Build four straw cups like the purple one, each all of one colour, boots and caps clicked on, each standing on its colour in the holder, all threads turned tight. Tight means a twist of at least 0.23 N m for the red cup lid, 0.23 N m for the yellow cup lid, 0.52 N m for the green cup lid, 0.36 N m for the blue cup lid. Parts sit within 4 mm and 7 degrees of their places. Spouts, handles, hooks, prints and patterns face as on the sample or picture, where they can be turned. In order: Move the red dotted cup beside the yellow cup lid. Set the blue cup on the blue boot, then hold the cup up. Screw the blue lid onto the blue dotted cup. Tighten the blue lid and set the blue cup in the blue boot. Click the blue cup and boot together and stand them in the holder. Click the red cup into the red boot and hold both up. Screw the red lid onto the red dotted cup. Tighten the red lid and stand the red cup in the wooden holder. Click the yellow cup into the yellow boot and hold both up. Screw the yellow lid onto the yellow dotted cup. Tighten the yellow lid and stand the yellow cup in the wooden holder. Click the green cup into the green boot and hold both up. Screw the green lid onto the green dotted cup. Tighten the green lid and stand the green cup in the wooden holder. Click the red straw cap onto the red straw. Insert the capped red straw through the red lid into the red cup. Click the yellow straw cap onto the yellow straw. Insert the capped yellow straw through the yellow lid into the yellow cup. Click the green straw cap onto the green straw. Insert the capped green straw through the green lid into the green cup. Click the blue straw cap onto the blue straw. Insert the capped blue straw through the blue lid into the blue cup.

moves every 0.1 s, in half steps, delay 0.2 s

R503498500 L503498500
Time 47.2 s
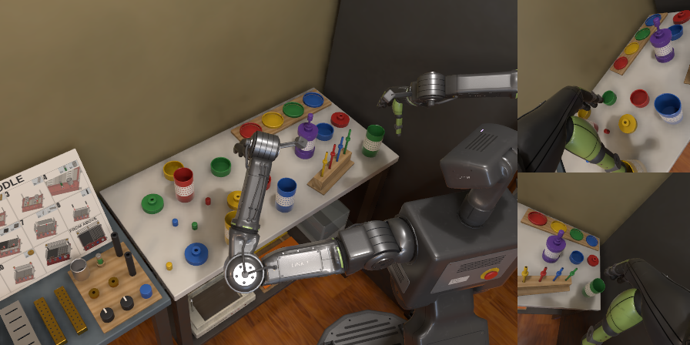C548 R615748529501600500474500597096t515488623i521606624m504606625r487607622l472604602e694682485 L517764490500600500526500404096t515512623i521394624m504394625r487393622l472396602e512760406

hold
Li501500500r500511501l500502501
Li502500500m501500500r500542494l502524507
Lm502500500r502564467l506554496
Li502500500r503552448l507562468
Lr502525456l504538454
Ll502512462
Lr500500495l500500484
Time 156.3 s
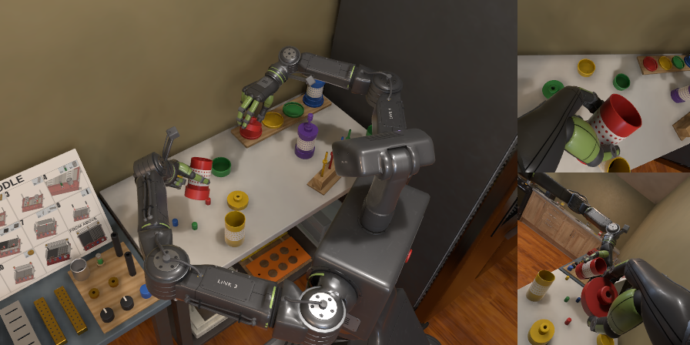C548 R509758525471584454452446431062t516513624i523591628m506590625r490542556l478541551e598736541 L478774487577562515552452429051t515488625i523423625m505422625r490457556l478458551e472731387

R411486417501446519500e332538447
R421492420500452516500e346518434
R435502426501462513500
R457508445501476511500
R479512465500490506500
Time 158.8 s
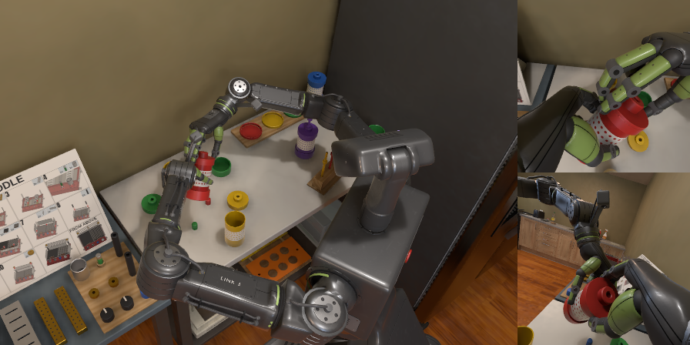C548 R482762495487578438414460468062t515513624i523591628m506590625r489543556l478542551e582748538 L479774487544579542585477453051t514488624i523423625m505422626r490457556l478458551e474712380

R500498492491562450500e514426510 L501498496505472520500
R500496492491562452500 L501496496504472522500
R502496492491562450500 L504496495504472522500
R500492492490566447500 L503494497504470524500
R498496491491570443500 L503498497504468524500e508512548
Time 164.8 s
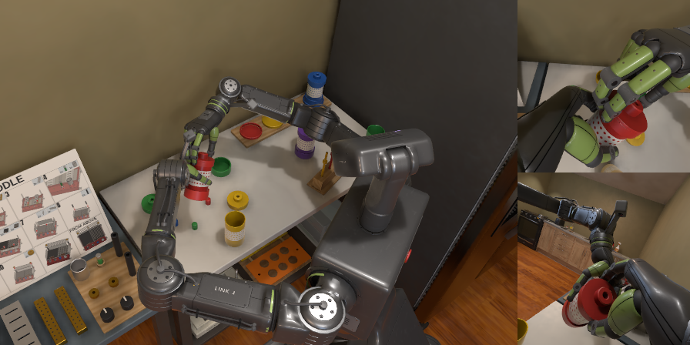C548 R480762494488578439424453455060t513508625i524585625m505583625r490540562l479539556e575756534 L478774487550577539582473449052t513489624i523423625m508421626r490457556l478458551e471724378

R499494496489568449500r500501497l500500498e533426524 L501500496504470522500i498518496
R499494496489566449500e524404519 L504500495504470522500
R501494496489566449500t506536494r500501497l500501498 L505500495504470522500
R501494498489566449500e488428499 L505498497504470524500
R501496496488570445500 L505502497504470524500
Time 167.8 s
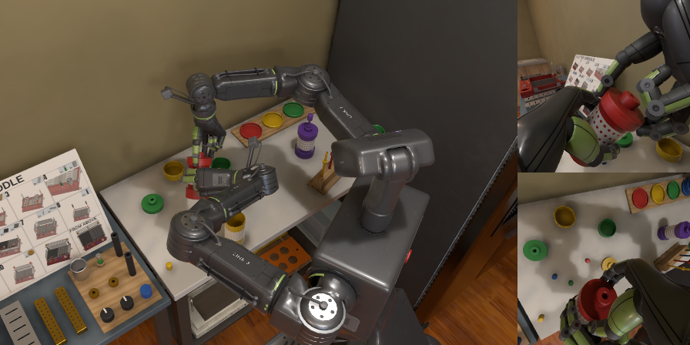C548 R480762494489579439531561573060t521508625i522585625m505581625r490543556l478541551e552715521 L477773487453572551588537529052t515488624i523421626m507421626r490456557l478458551e482732409

Rt495535494 L512488487t500515500i500483499m500483498r501503504l500501503
R505500505500500500500t492535494i500479498 L521474477t500510500i500484499m499484498r500501503l500501503
R513506520504500499500t491535494 L527460468t500504500i501491499m499493499r500501506l501502506
R524514548511498499500e520500518 L525454461498504499500i501502500m499501500r500501505l501501504
R535520576517496498500t494536493i500480497m502486497e530498525 L518456459500508500500i500505500m500504500l500500503
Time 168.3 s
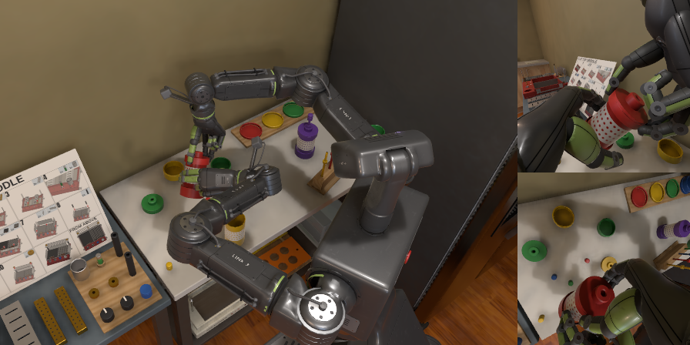C548 R481763497489580440533559573060t524508625i521585625m504581625r490543556l478541551e552715522 L481768483452571551588537530086t515502624i523400625m507401625r490458561l478460555e481730408

R542524597521494498500e540502530 L489468458500518500500r500501503l500500502
R544528603523494498500e541508530 L456486457500532500500m500502500e453490392
R544528603523494498500e542508528 L429498457500540500500e449496355
R544528603524494496500t499535493i499481498m500484496 L416508458500544500500l501500501e460502337
R543528605526494497500 L430506466502540501500e480502364
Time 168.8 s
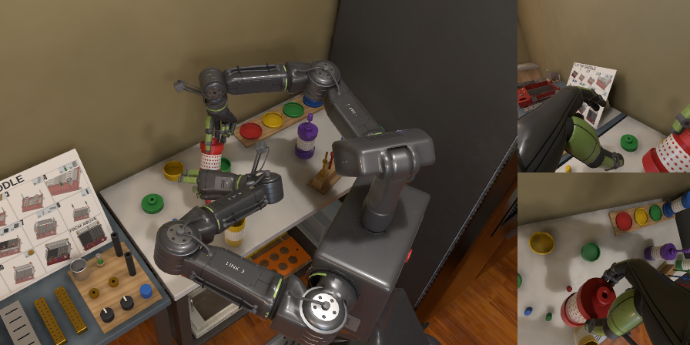C548 R490770520493588454530546584060t517508625i523585625m506582625r490543556l478541551e564716530 L478762474462571559592538514081t515501624i523405625m506405625r490460566l478461559e472725386

R547528608525494499500 L455504475502528501500
R547528608525494499500 L478500488500514500500
R549530609525496499500
R547530608525496499500
R545530606525494499500e532514513
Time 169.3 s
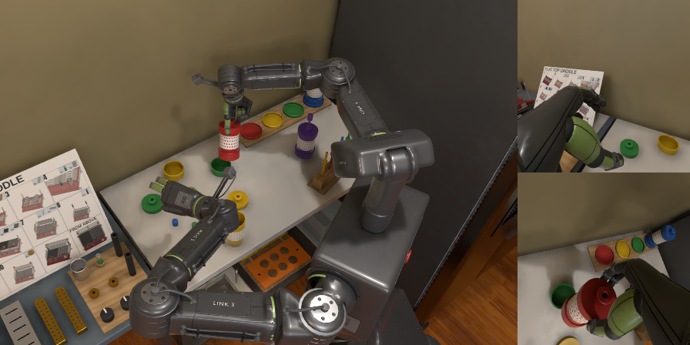C548 R503779553497597477526523594060t514508624i524585625m506582625r490543556l478541551e575720536 L465764468478572566592537490081t515501624i523405625m506406625r490460566l479461559e470725364

R543528601523494498500e526512509
R540524594523496498500e521514508 L499498496
R533518576519496499500
R523512552513496499500
R512506524508498500500
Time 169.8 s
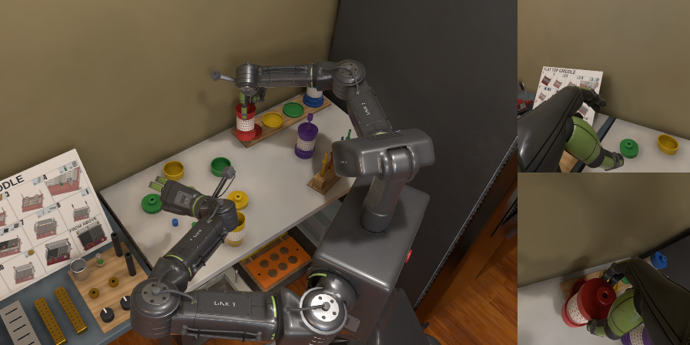C548 R514787579500600496522504598060t514508624i524585625m506582625r490543556l478541551e583723539 L465764468478572566592537490081t515501624i523405625m506406625r490460566l479461559e470725364

R505498505
hold
hold
hold
hold
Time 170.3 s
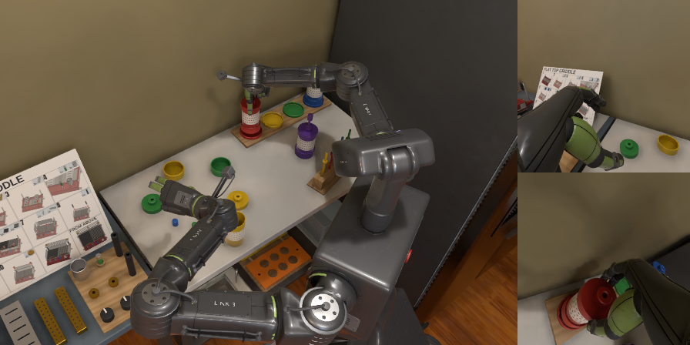C548 R516789584500600500520500598060t514508624i524585625m506582625r490543556l478541551e584724539 L464764468478572566592537490081t515501624i523405625m506406625r490460566l479461559e470725364

hold
R503500497502500501500
R505504495503500503500
R507510496505500504500
R508514494505500504500
R505516495503500503500
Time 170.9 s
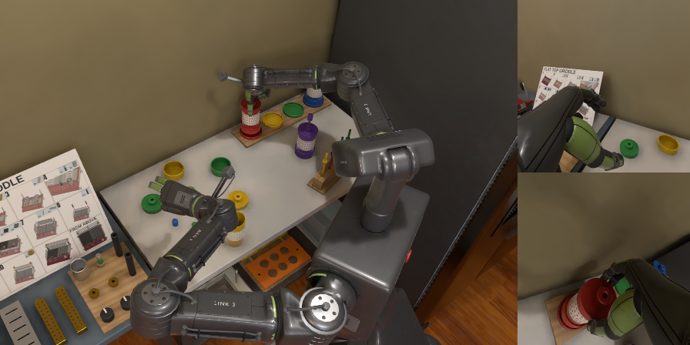C548 R516790584499600502520498598060t514508624i524585625m506582625r490543556l478541551e586725539 L465764468478572566592537490081t515501624i523405625m506406625r490460566l479461559e470725364

R503516497
R503512497
R501508496
R501502498502500501500
hold
